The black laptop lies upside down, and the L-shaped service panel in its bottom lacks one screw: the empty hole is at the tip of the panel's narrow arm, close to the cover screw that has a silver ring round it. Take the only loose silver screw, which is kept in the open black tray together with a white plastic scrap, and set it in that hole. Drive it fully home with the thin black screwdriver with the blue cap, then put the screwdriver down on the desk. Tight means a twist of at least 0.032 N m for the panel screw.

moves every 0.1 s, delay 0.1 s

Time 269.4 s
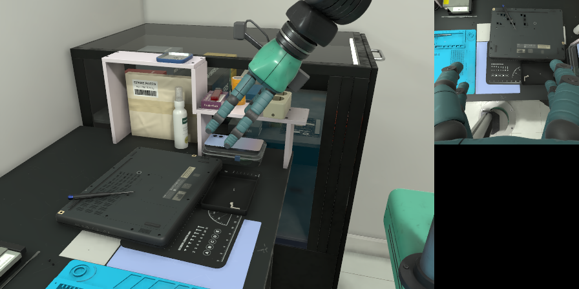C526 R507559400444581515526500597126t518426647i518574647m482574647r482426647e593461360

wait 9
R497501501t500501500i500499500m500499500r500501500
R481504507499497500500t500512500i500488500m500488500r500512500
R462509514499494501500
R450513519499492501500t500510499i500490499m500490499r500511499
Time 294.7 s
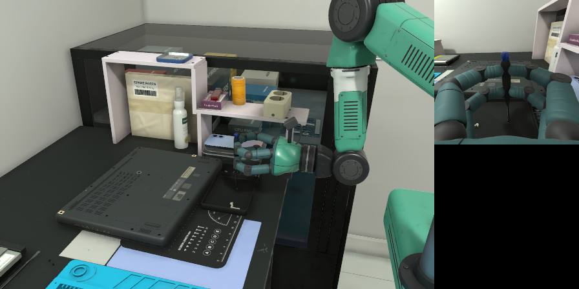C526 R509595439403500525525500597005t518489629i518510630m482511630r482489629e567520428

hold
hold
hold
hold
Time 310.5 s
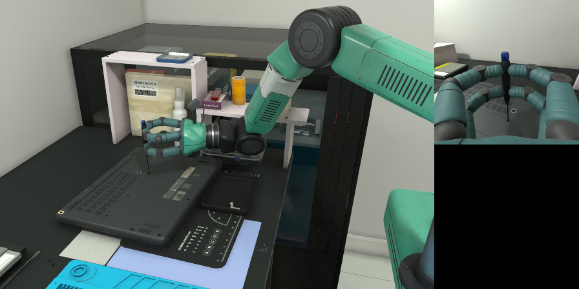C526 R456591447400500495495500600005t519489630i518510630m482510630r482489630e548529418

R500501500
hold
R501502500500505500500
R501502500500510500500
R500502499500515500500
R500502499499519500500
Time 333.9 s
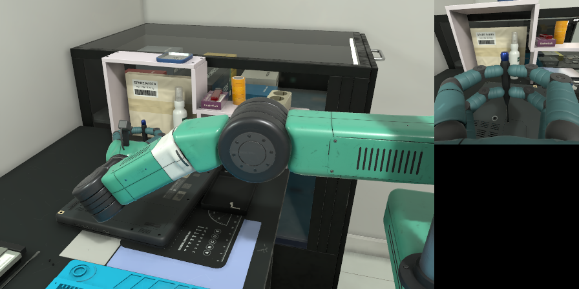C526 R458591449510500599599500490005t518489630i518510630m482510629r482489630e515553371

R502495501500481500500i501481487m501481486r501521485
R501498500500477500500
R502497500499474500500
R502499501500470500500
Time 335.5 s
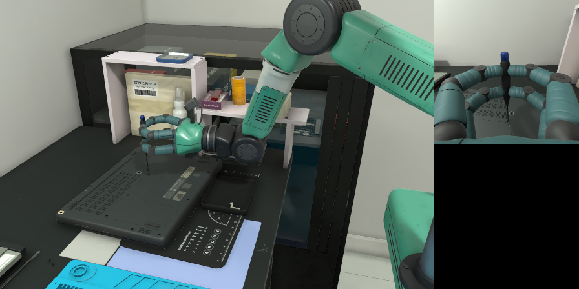C526 R456588447401500514514501599005t518489630i518510630m482510629r482489630e544522411

R500501501501484500500
R499500500501492500500
R499500500500497500500
hold
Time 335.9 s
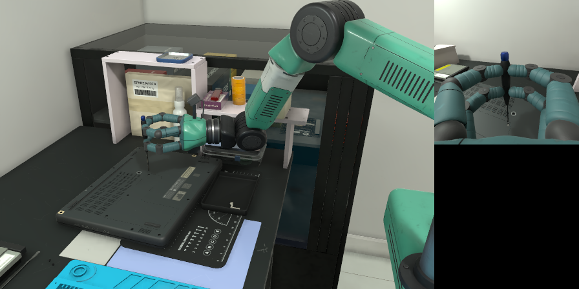C526 R456588447400500494494500600005t518489630i518510630m482510629r482489630e548526418

hold
R500503500
R500506500
R500508500
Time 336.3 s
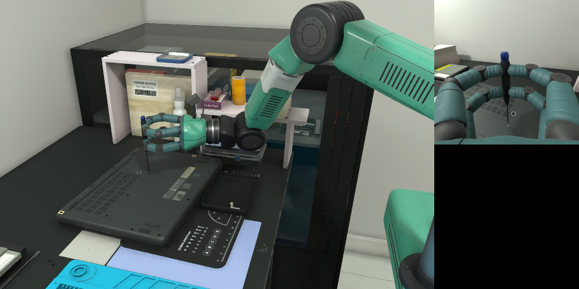C526 R456589447400500494494500600005t518489630i518510630m482510629r482489630e548527418

R500506500
R500505500
R500504500500501500500
R500503500500505500500
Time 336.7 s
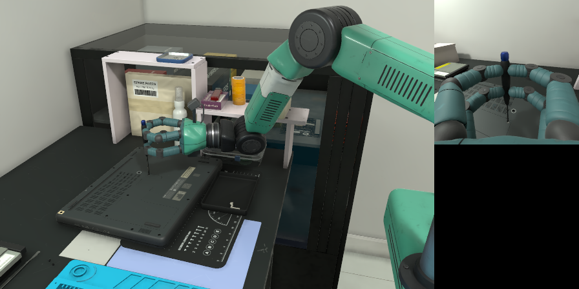C526 R456591447400500494494500600005t518489630i518510630m482510629r482489630e548529419

R501502499500510500500
R500502499500515500500
R500502499500518500500
R500502499500519500500
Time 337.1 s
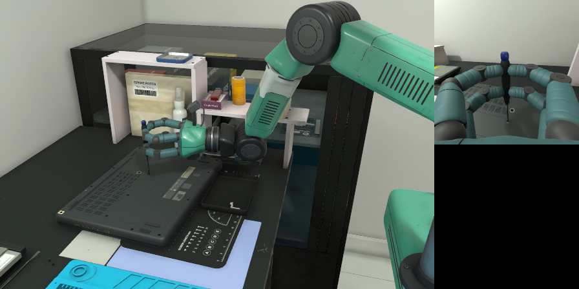C526 R456591447401499511511500599005t518489630i518510630m482510630r482489630e545526414

R500502499500520499500
R500502499500520499500
R500502498500521499500
R500502499500521500500
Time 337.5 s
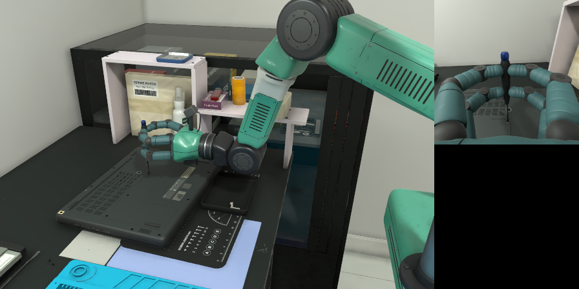C526 R456591448407500536536500593005t518489630i518510630m482510630r482489630e539522406

R500502499500521500500
R500502499500521500500
R499502498500521500500
R499502498500521500500
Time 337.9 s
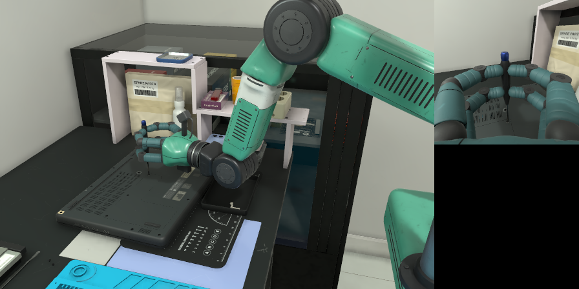C526 R456591448420499560560500580005t518489630i518510630m482510630r482489630e532522396

R499502499500521499500t500511492i501482488m501481488r501521485
R500502499500521499500
R500502499500520500500
R500502499500521500500
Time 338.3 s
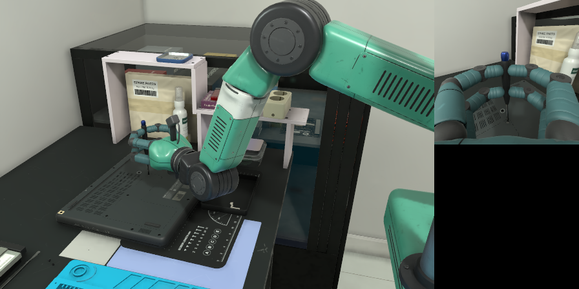C526 R457591448438499579579500562005t518489630i518510630m482510630r482489630e526524386

R499502499499521500500
R499502499499521500500
R499502499500520500500i501481487m501481486r501521484
R499502499500520500500
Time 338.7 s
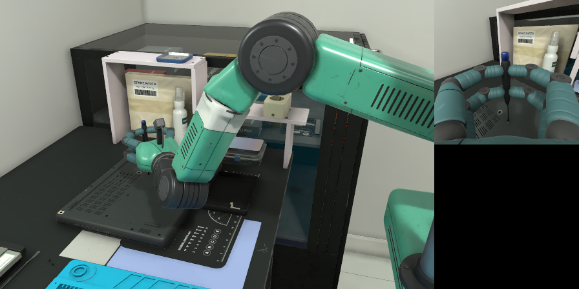C526 R457592448461500592592500539005t518489630i518510630m482510630r482489630e521529378

R499502499500521500500
R499502499500521500500i501481487m501481486r501521485
R499502500500520500500
R500502500500519500500
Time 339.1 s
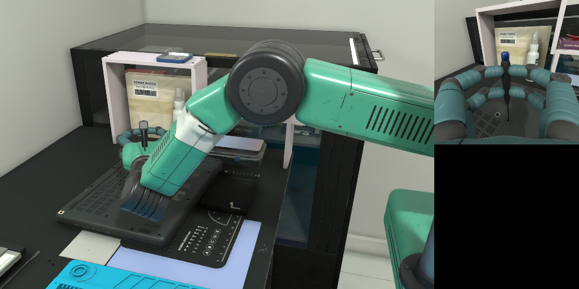C526 R457592448484499599599501516005t518489630i518510630m482510630r482489630e518536374

R500502500500519500500
R499502500500517499500
R499502500499514499500
R500502500499509500500
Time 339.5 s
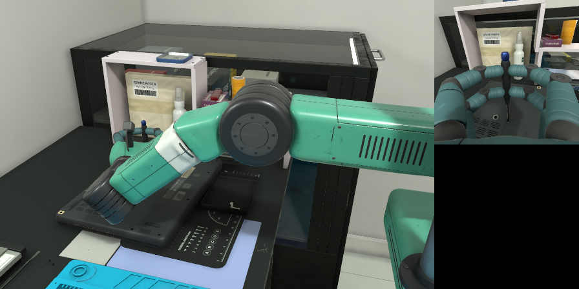C526 R458592448510500600600500490005t518489630i518510630m482510630r482489630e515554371

R501502500500504500500
hold
R500502500
hold
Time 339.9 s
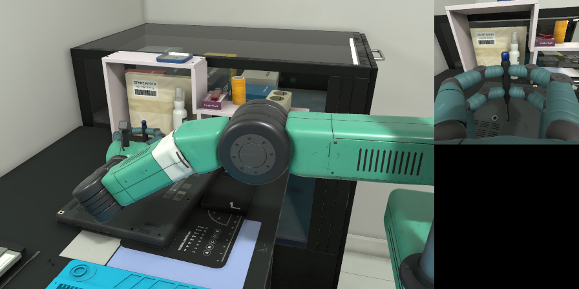C526 R458591448513500599599500487005t518489630i518510630m482510630r482489630e515557371

R500500501
R500498501
R500495501500497500500
R500494500500491500500
R501494500500484500500
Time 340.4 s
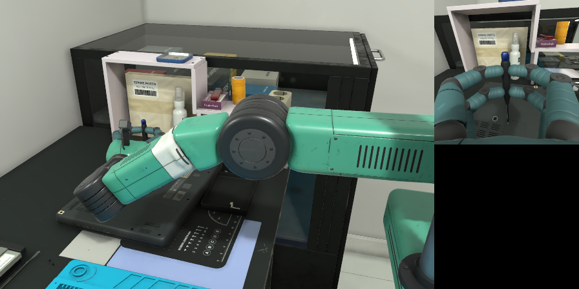C526 R458590449508500600600500492005t518489630i518510630m482510630r482489630e516551371

R502496500500478500500
R502497501500475500500
R502498501500472500500
R502499501500470500500
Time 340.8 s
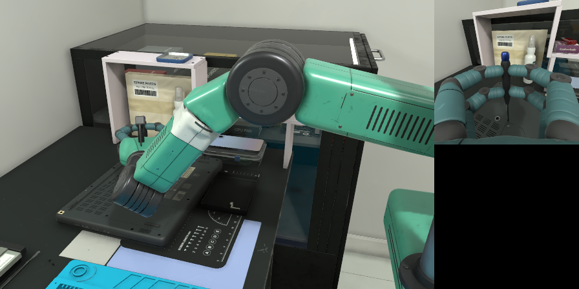C526 R457589449476499597597500524005t518489630i518510630m482510630r482489630e520532375

R502499501499468500500
R501499501499467499500
R501499501500466499500
R501500500500466500500
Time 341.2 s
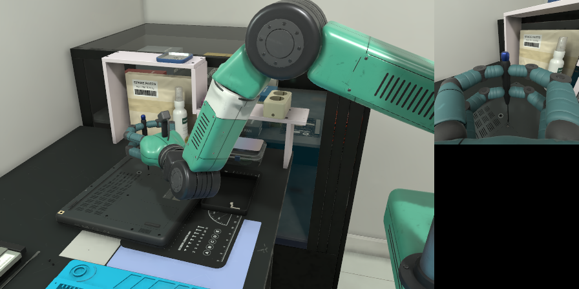C526 R457588449438500578578500562005t518489630i518510630m482510630r482489630e527521386

R501500501500467500500
R500500501500467500500
R500500502500466500500
R500500502500466501500
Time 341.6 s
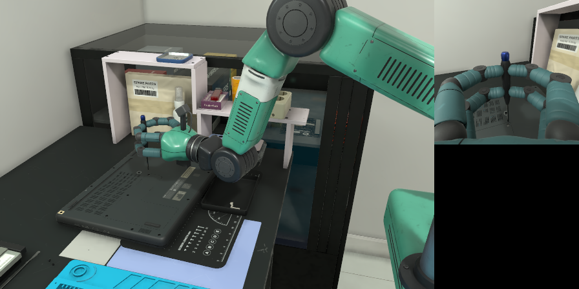C526 R456588448413501550550500587005t518489630i518510630m482510630r482489630e535519397

R501499502501466501500
R500500502501467500500
R501500503501472500500
R500500503501480500500
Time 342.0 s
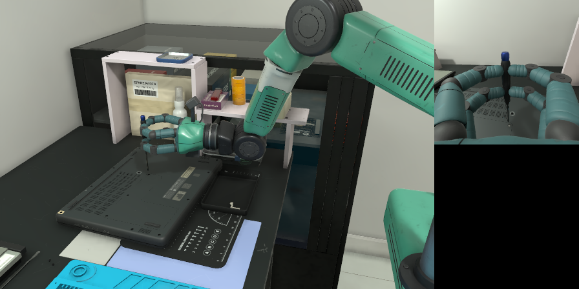C526 R456588447400500505505501600005t518489630i518510630m482510630r482489630e547524415

R500500501501488500500t500510493i501481486m501480485r501520485
hold
hold
hold
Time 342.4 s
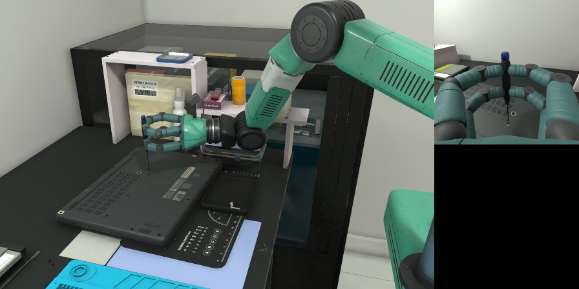C526 R456588447400500494494500600005t518489630i518510630m482510630r482489630e548527418

R499503500
R499507500
R499508500
R500507500
R500505500
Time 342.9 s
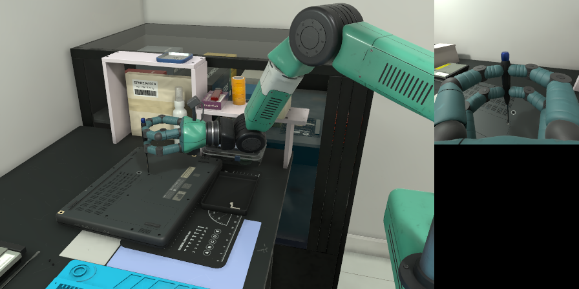C526 R456591447400500494494500600005t518489630i518510630m482510630r482489630e548529418

R500504500500501500500
R500502500500505500500
R501502499500510500500i501481486m501480485r501520486
R501502499500515500500
